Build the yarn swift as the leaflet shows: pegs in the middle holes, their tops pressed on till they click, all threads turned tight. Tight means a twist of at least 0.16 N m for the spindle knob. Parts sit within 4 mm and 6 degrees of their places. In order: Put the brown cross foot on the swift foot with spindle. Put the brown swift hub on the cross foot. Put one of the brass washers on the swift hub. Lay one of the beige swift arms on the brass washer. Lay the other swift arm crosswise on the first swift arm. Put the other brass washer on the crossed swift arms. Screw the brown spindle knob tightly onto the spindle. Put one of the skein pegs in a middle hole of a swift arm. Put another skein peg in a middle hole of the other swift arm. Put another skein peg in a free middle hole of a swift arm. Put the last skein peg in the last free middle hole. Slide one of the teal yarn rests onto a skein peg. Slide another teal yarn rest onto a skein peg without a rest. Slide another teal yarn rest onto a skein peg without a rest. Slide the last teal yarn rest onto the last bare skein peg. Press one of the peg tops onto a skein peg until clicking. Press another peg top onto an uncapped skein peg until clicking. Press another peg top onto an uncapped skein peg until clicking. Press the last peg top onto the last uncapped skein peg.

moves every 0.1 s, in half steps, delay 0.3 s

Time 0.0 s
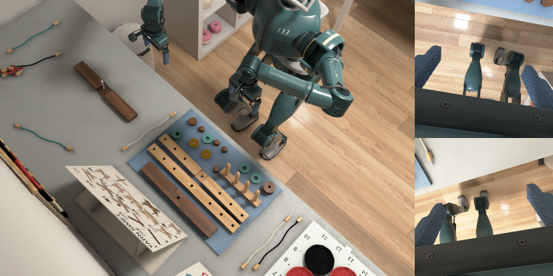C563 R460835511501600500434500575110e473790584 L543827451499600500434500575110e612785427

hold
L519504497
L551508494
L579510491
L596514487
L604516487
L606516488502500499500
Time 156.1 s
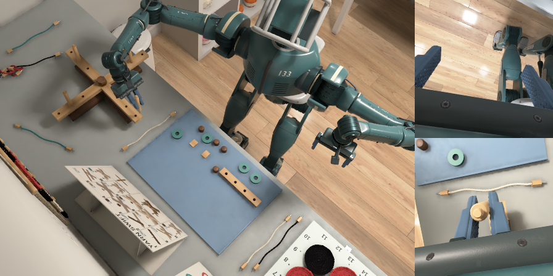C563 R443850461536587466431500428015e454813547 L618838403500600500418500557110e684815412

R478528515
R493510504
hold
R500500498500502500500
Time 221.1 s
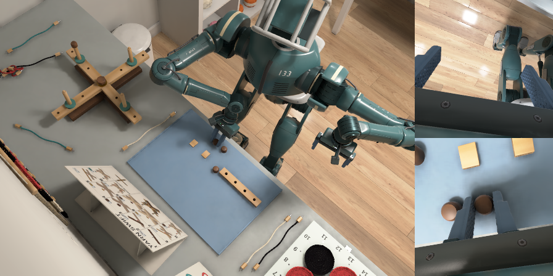C563 R519888439468589467429501570025e468817477 L618838403500600500418500557110e684815412

R401462500500514500500
R397470501500514502500
R397474501500514502500
R397474501500514500500
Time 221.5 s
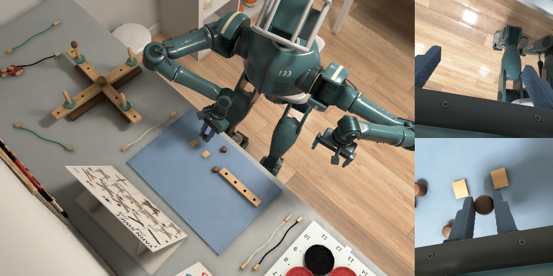C563 R505877439466588469434501575025e461810488 L618838403500600500418500557110e684815412

R397474501500514500500
R398474503500516502500
R397474507500516502500
R398474511500514500500
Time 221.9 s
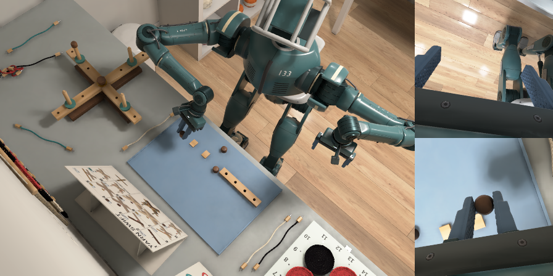C563 R482871439462588472442501582025e454807507 L618838403500600500418500557110e684815412

R399474516500514500500
R399472518501514502500e499496545
R400474522501514502500e502492542
R401474524500514502500
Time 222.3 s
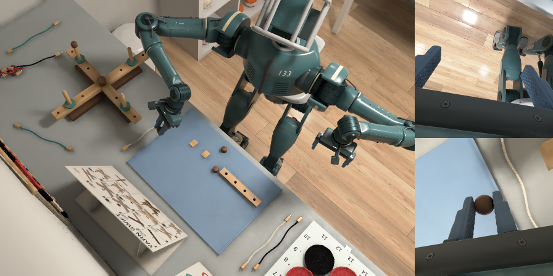C563 R457864442459588477453501588025e452807524 L618838403500600500418500557110e684815412

R400474526500514500500
R402472529500514500500
R403472531500514502500
R403472533500514502500
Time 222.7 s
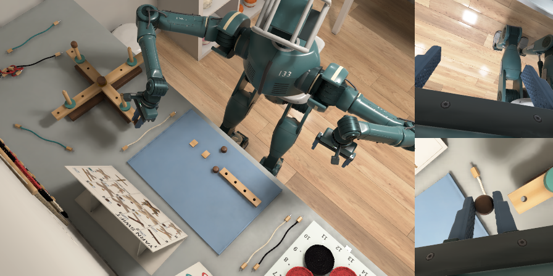C563 R438860446457588481461500592025e452806530 L618838403500600500418500557110e684816412

R402474537500516502500
R404474538500514500500
R406474538500514500500e501490502
R405474540500514502500
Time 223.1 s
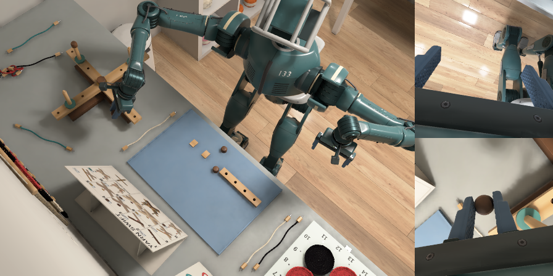C563 R417854453455588486471500596025e453807535 L618838403500600500418500557110e684816412

R405474540500514502500
R407476542501514502500
R409474543501514502500
R411474541500514502500
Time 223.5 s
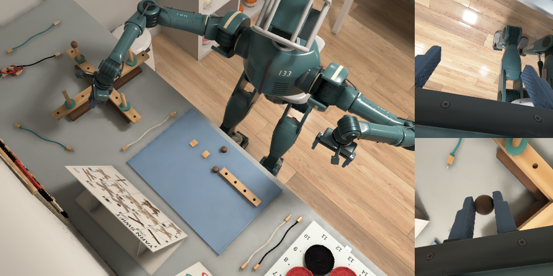C563 R396848462454588491481501598025e453806536 L618838403500600500418500557110e684815412

R421476536500512502500
R436482531500510502500
R465490516
R488496505502502500500
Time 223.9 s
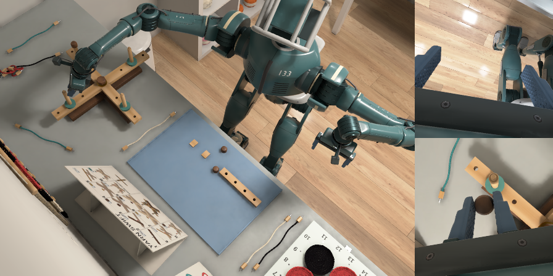C563 R376843471453588495492501600025e452804530 L618838403500600500418500557110e684815412

hold
R500500498
hold
R500502500
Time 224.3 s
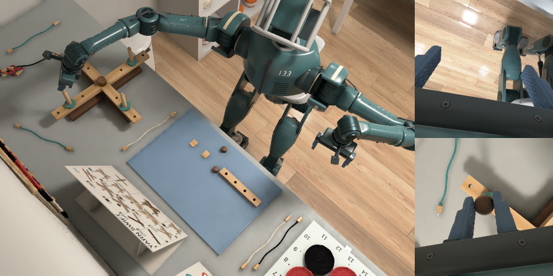C563 R370841475452588497495500600025e452804524 L618838403500600500418500557110e684815412

R497516497
R493528496499500498500
R495528497
R499520498
R500524500
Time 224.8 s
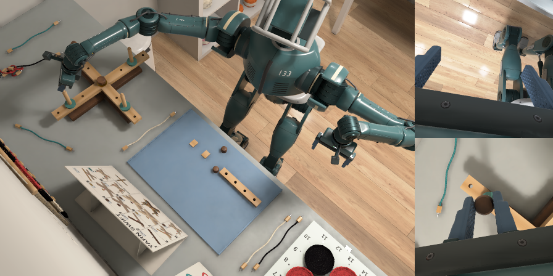C563 R369842474452588498495500600025e452804524 L618838403500600500418500557110e684815412

R500530500
R500534500
R502534500
R501526502
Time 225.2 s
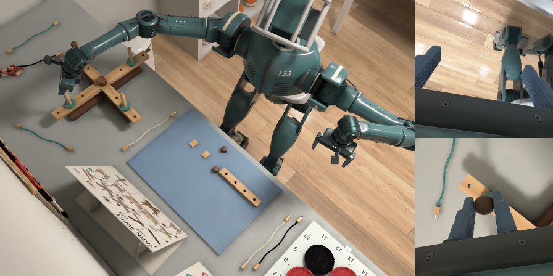C563 R369848474453588497495501600025e452807523 L618838403500600500418500557110e684815412

R499522504
R497506503
R499490504
R500478502
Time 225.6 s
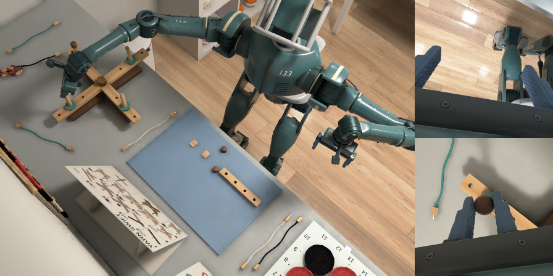C563 R369851473452588496495501600025e452808525 L619838403500600500418500557110e684815412

R498470500
R500478500
R500490498
R500498494504500501500
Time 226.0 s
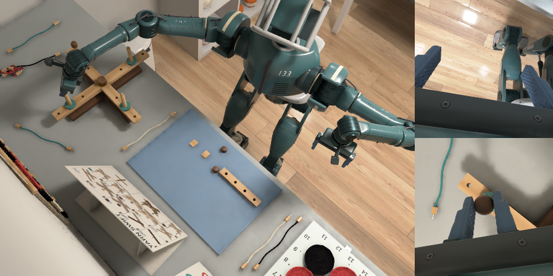C563 R369848474453588497495501600025e452806523 L618838403500600500418500557110e684815412

R501498490508500500500
R500500492508500500500
hold
hold
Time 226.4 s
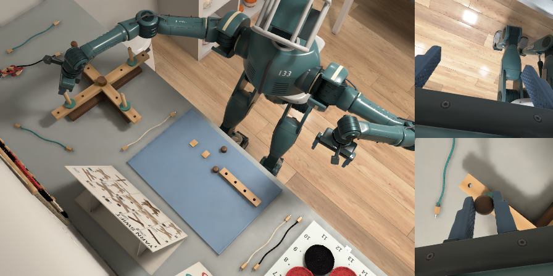C563 R369846474453588498495500600025e452806522 L618837403500600500418500557110e684815412

hold
hold
R500500506494500500500
R499502510490500499500
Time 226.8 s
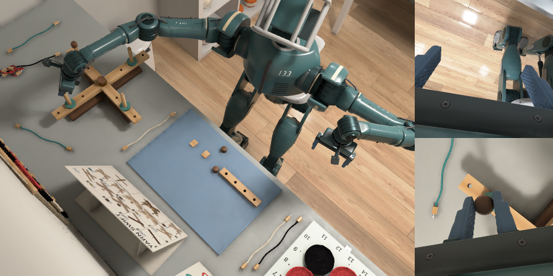C563 R369846473454589501495496600025e452805519 L618838403500600500418500557110e684815412

R498508508
R500514502498500500500
R502516499
R502512499
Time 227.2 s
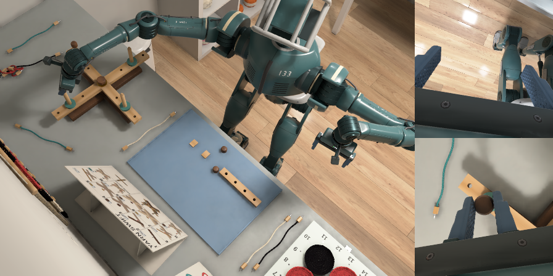C563 R369846474453588498495500600025e452806522 L618838403500600500418500557110e684815412

R500508498500498500500
hold
hold
hold
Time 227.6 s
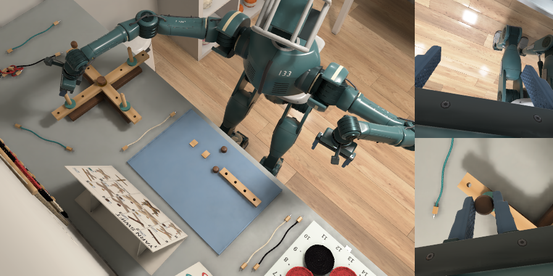C563 R369849474453588497495501600025e452807524 L618838403500600500418500557110e684815412

R500500500500500500517
hold
hold
hold
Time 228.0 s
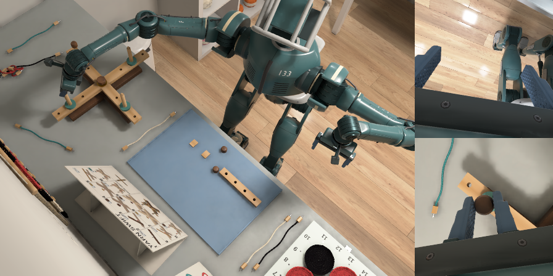C563 R369849474454589497494500600025e452807524 L618838403500600500418500557110e684815412

R513486499
R534464496
R559456486500498500500e505478538
R584470472500494498500e506480541
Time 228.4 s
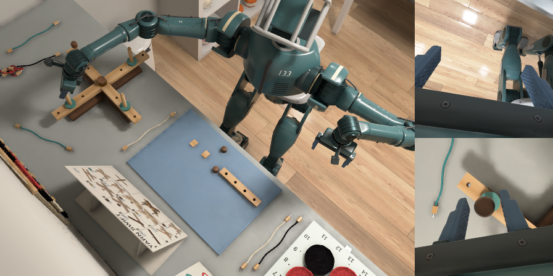C563 R369849474454589497494500600042e452807524 L618838403500600500418500557110e684815412

R597492459501490496500
R601510453501488496500
R599520453499488496500
R599526451499490496500
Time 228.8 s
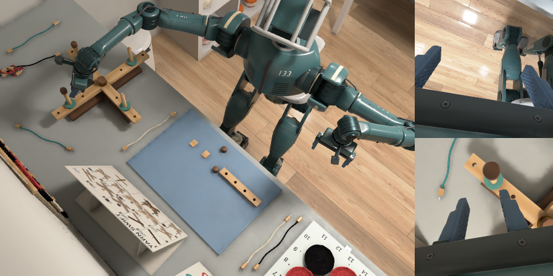C563 R384842469454589496491500600042e453803531 L618838403500600500418500557110e684815412

R597528450500490498500
R600530449500488498500
R599530453501488496500
R602530458501488496500
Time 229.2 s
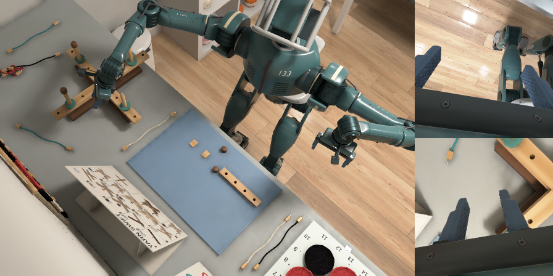C563 R405846459456590492483501599042e453804535 L618838403500600500418500557110e684815412

R603528460501490496500e500492477
R604528464501490496500
R603528468501488496500
R604530473501488496500
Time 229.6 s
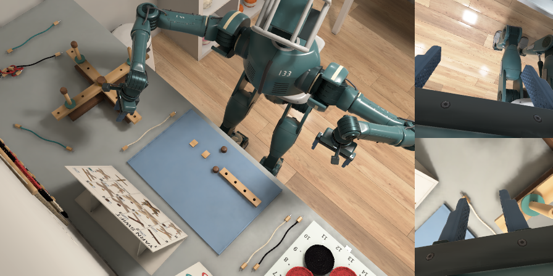C563 R427852449458590489475500597042e452805531 L618838403500600500418500557110e684815412

R605530475500490498500
R607528476500490498500
R606528480501490496500e508492444
R608528482501488496500
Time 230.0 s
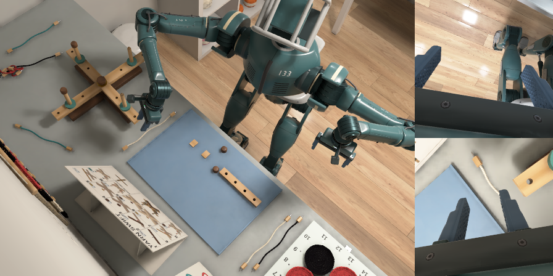C563 R450858442461591486467500594042e452804524 L618838403500600500418500557110e684815412

R607528484500488498500
R609530486500490498500
R609530486501490496500
R608528488501488496500
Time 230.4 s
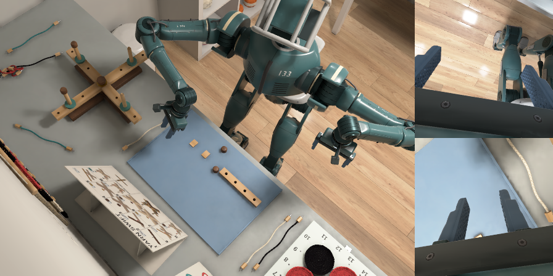C563 R476865438463592484459500591042e454803508 L618838403500600500418500557110e684815412

R608528490501488496500
R607528492500490498500
R607528494500490498500e548508417
R609528495501488496500
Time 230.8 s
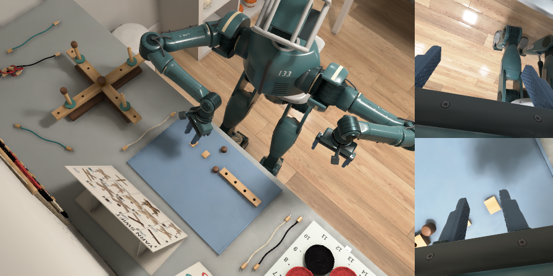C563 R499872435467592481451500587042e460805491 L618838403500600500418500557110e684815412

R602526495503488497500
R588522495500492498500
R560516499500494498500
R527508501
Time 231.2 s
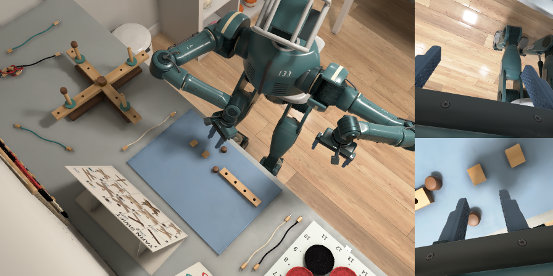C563 R523878434470593480444500583042e472808473 L618838403500600500418500557110e684815412

R506502500
hold
hold
R493518496
